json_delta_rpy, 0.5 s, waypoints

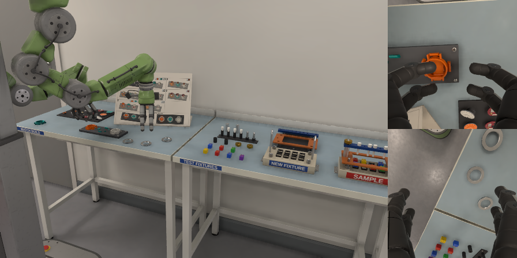R 372 -368 135, 0 0 -100, 89 46 0, 126, tips 18 -74 147, 18 74 147, -18 74 147, -18 -74 147. L 466 66 52, -1 0 -100, 7 100 0, 44, tips 18 30 131, 18 -30 131, -18 -30 130, -18 30 131. Base. Camera -781 -1063 612, 86 36 -36, 39 -92 1

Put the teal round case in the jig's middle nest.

{"right": {"position": {"x": -0.1, "y": 0.9, "z": 0.4}, "rotation": {"roll": -0.1, "pitch": 0.0, "yaw": 0.0}}, "left": {"position": {"x": -20.7, "y": 192.9, "z": 2.6}, "rotation": {"roll": 0.0, "pitch": -0.4, "yaw": -20.1}, "grip": 0.36, "thumb": {"thumb_x": 0.0, "thumb_y": 0.2, "thumb_z": 0.0}, "index": {"index_x": 0.0, "index_y": -0.1, "index_z": 0.0}, "middle": {"middle_x": 0.0, "middle_y": -0.3, "middle_z": 0.0}, "ring": {"ring_x": 0.0, "ring_y": 0.6, "ring_z": 0.0}}, "base": {"forward": 0.1, "left": 0.0, "turn_left": 0.0}}
